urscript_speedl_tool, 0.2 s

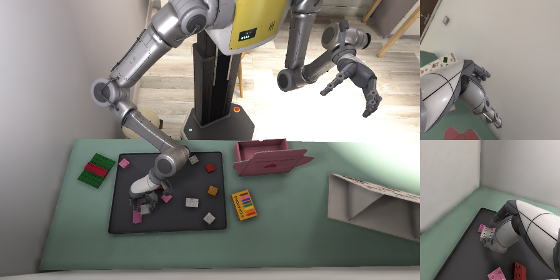R -197 879 162, 3 90 -44, -100 0 -6, 13, tips 15 30 134, 17 71 135, 7 47 70, -11 45 62. L 399 502 388, -54 20 -82, -82 10 56, 104, tips 9 10 133, 25 -112 135, 6 -113 135, -11 -113 131. Base. Camera 943, 4 89 45, 100 -5 0

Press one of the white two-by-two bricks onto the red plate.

speedl(in_tool([-0.101, 0.197, -0.040, -0.17, 0.01, 0.38]), a=5) # right
rq_move(255) # right
set_thumb([0.000, 0.001, 0.005]) # right
set_index([0.000, 0.000, 0.000]) # right
set_middle([0.000, 0.005, -0.004]) # right
set_ring([0.000, 0.000, 0.000]) # right
speedl(in_tool([0.001, 0.002, -0.001, 0.00, 0.00, 0.00]), a=5) # left
rq_move(0) # left
set_thumb([0.000, 0.000, 0.000]) # left
set_index([0.000, 0.000, 0.000]) # left
set_middle([0.000, 0.000, 0.000]) # left
set_ring([0.000, 0.000, 0.000]) # left
set_base([0.000, 0.000, 0.00])
